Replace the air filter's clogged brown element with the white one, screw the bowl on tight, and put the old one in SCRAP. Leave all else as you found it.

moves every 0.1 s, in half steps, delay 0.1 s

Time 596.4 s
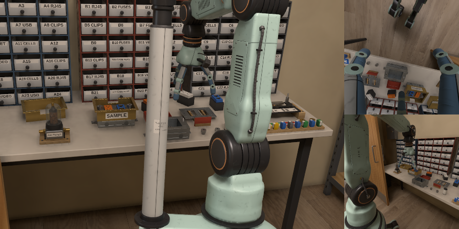C525 R522619564500600501400500502142t500418647i571541647m429541647e553534485

hold
B503502500
B510508500
B519516500
B527524500
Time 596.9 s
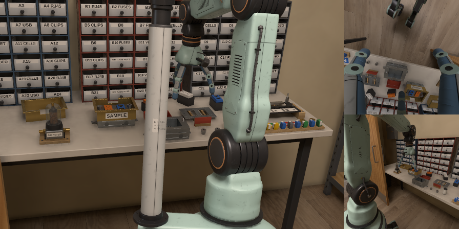C525 R520619566500600501400500502142t500418647i571541647m429541647e552534487

B533528501
B536531501
B535530501
B533528500
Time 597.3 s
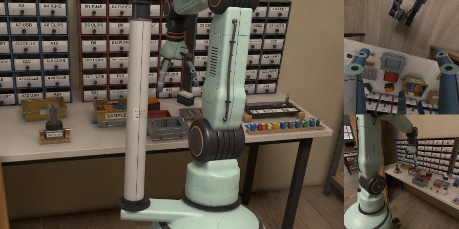C525 R509619579500600501400500501142t500418647i571541647m429541647e540534501

B528524500
B520517500
B510509501
hold
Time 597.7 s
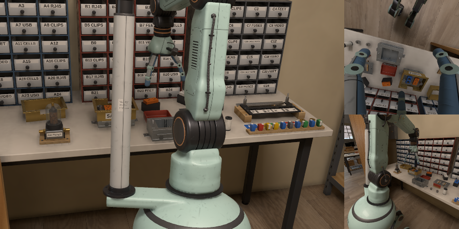C525 R497619593501600500400501501142t500418647i571541647m429541647e529534514

hold
hold
hold
hold
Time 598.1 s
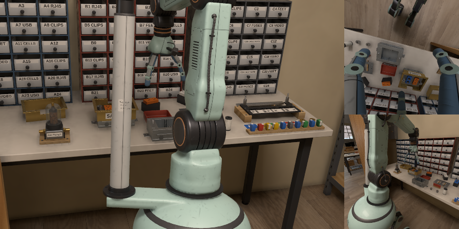C525 R498619592500600501400500501142t500418647i571541647m429541647e529534514

hold
R478504500500524500500t500505500i495497500m505497500
R450508500500550500500t500512500i490494500m510494500
R422514498500576500500i490494500m510494500
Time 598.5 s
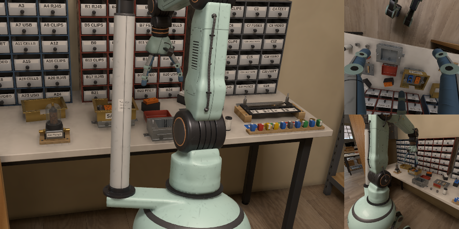C525 R496619592500600501400500508142t500419647i570540647m430540647e529534515

R402518498500598500500t500510499i491495499m509495499
R392520499500608500500t500507500i491495500m509495500
R392520499500608502500t500506500i490495500m510495500
R390520499500610502500t500505500i490494500m510494500
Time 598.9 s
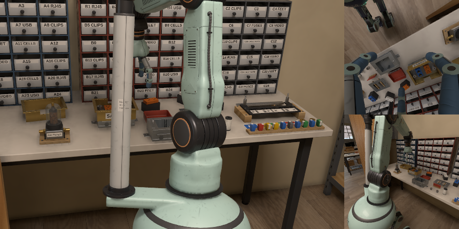C525 R473624592501600500436501577114t500434647i556532647m444532647e524536524

R390520499500612502500t500506500i490494500m510494500
R392520499500610502500t500507500i490494500m510494500
R392520499500610502500t500508500i490494500m510494500
R392520499500608502500t500509500i492495500m509495500
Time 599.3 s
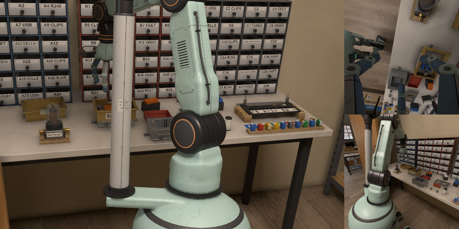C525 R449628592501600500514500599091t500441647i544525647m456525647e511540534

R392522499500610502500t500509500i496498500m504498500
R392526499502610502500t500509500i497498500m503498500
R396532498502608502500t500509500
R398542498500610502500t500505499i490494498m510494498
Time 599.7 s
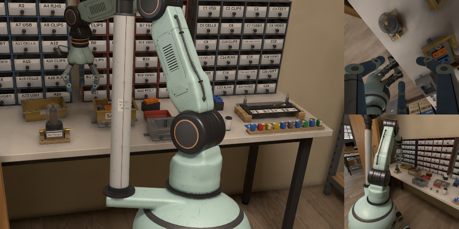C525 R428632592501600500576499564076t500451647i539522647m462522647e495548542

R404548500500606500500t500504500i499500500m501500500
R422546500500592500500
R444538501502570502500
R470522500502540502500
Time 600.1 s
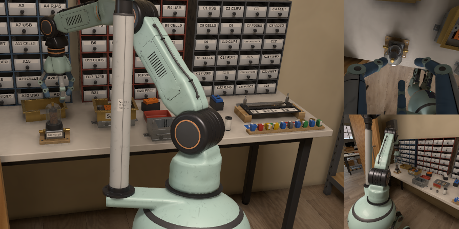C525 R406643591501600500599499486067t500457647i536521647m465521647e479560547

hold
hold
hold
R496524500500502500500t500501500i499499500m501499500
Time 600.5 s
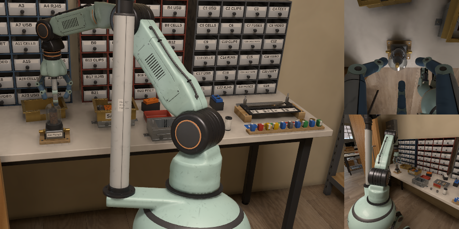C525 R404644591500600500597500474069t500457647i537521647m464521647e476562547

R490548499500504500500t500505499i494496499m506496499
R488556497500506500500t500501500i499499500m501499500
R490552497t500506499i493496498m508496498
R494538497500502500500t500504500i496498500m504498500
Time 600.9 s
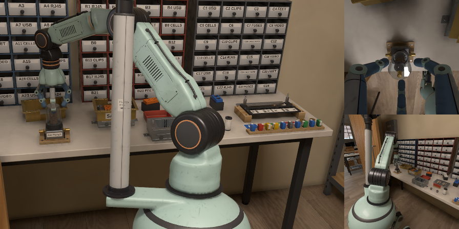C525 R402653591500600500596500472062t500460646i534519646m467519646e473565548

R498522498t500511500i490494500m510494500
R500510500t500511501i491495501m509495501
Rt500506500i496498500m504498500
Rt500509496i487493494m513492494
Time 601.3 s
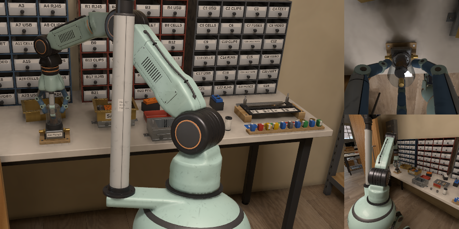C525 R401658591500600500596500471050t500467648i529517647m472517647e472567549

Rt500520491i475485487m526485486
R500504500500496500500t500526488i468481481m533481481
R500502500500468500500
R500502500500434500500i469482483m532482482
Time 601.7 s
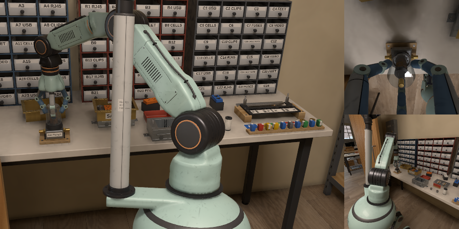C525 R401658591500600500597500475048t500467646i527516646m472516646e472567549

R500500498500408500500i472480484
R500500498500390500500m534485482
R500500498498382500500
R500500498498380500500
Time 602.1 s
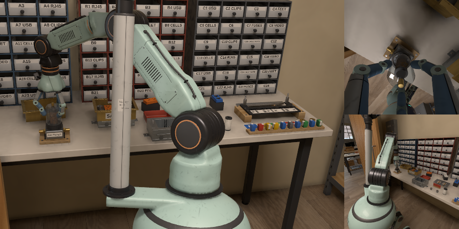C525 R401658591500600500589500546048t500468646i527516646m472516646e472567549

R500500498500384502500
R500500498500382502500
R500500498500380500500
R500500498500382500500
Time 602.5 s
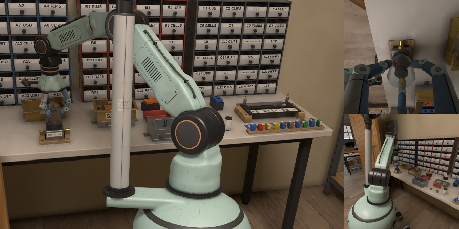C525 R401658591500600500520500598048t500468646i527516646m473517646e472567549

R502500498498384500500i470481483m531481483
R502500498498382500500
R502500498500382500500
R502500498500384500500
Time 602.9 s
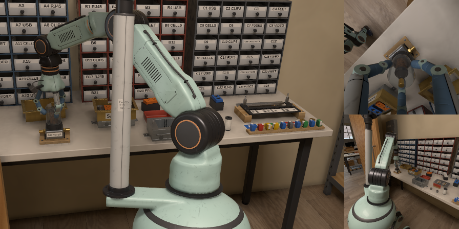C525 R401658591500600500436500577048t500468646i527516646m473517646e472567549

R502500500498384500500
R502500500498384500500
R502500500500382500500
R502500500500382500500
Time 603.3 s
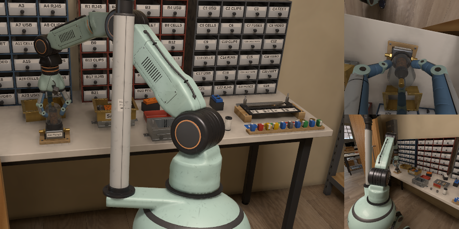C525 R401658591500600500400500498048t500468646i527516646m472516646e472567549

R502500500500384500500
R502500500500384500500
R502500500500382500500
R502500500500384500500
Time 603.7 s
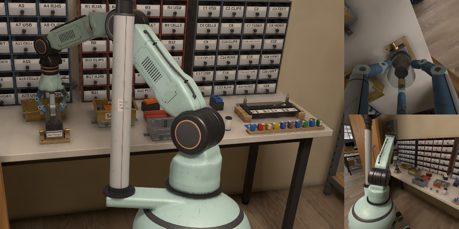C525 R401658591500600500439500421048t500468646i527516646m472516646e472567549

R502500500500384500500
R500500500500384500500
R500500500500382500500
R500500500500388502500t500519493i477485489m525486488
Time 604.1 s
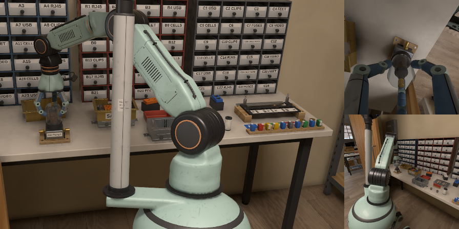C525 R401658591500600500522500403048t500468646i527516646m472516646e472567549

R500500500500408502500t500507498i492495497m509495497
R500500500500440500500t500499500i500501500m499500500
R500502500500490500500t500497500i502502500m497501500
R500502500500536500500t500496500i504502500m496502500
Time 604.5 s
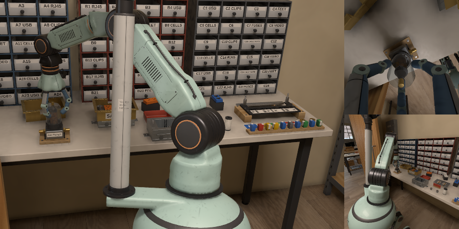C525 R401658591500600500571500430051t500466646i528517646m471517646e472567549

R500500500500574500500
R500500500500598500500
R500500500500608498500i502501500m498501500
R500500500500608498500t500499500i502501500
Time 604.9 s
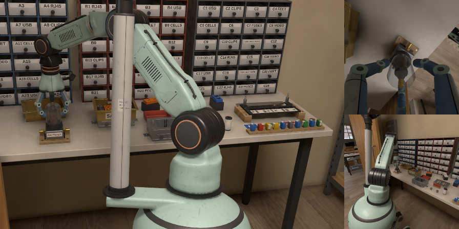C525 R401658591500600500530500405058t500463646i531519646m468518646e472567549

R500500500500608500500
R500500500500608500500
R500500500500606500500
R500500500500606500500
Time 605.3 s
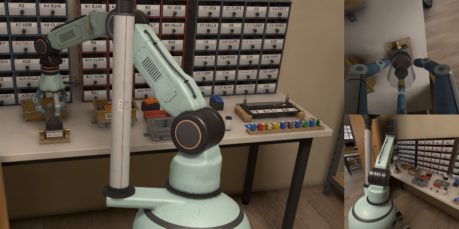C525 R401658591500600500441500419061t500462646i533520646m467519646e472567549

R500500500500608498500t500499501
R500500500500608498500i501500501
R500500500500610500500
R500500500500608500500
